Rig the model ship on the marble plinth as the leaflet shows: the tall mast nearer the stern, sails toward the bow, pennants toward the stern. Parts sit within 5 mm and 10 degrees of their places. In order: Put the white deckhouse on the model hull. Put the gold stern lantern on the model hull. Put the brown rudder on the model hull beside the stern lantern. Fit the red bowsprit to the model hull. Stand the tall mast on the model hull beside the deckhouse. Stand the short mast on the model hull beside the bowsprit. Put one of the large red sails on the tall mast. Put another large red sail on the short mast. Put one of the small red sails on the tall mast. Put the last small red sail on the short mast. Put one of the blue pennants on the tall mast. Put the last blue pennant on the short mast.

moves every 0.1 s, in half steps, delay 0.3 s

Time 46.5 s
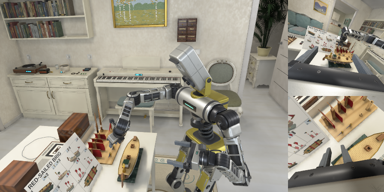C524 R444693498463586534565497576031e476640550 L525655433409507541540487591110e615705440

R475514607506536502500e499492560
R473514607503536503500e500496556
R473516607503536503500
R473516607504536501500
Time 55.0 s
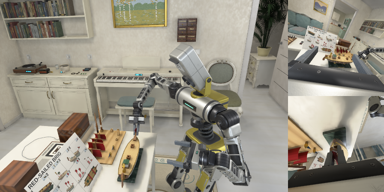C524 R476713546491581442599500484011e515639634 L525655434409507541540487591110e615705440

hold
hold
R500476500
R499450502
R499424502499498502500
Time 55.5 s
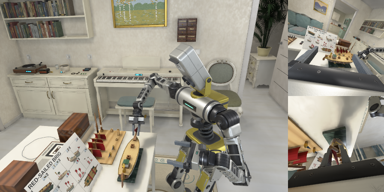C524 R476713545491581442599500484025e515639634 L525655433409507541540487591110e615705440

R497406503501496502500
R491396508505494504500
R488398513507490504500e505504504
R482406520512484508500e490506497
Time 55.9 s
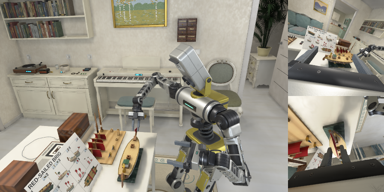C524 R476700546490581442599501485025e519638636 L525655434409507541540487591110e615705440

R473416528516478511500e478502491
R468436532519474512500e472498488
R467456536521472514500
R467476536521472514500
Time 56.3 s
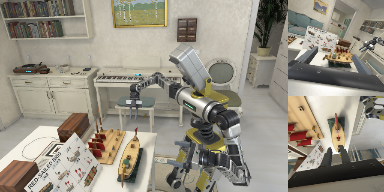C524 R473678550491584447600507494025e521638637 L525655434409507541540487591110e615705440

R464488537521472514500
R464496537521472514500
R464502537521474514500
R464506537521474514500
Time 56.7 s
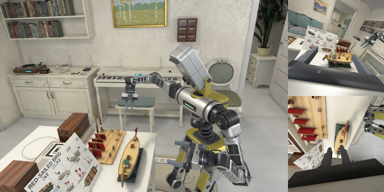C524 R465670558492591459597516517025e516637634 L525655434409507541540487591110e615705440

R462506539520472516500
R461508541520472516500
R459508540523474515503
R455508541523474515500
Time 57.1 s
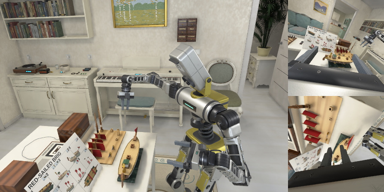C524 R457670566489595471589522540025e512637632 L525655433409507541540487591110e615705440

R452510544521472514500
R447514547519476514500
R440518547517478513500
R435522546517476513500
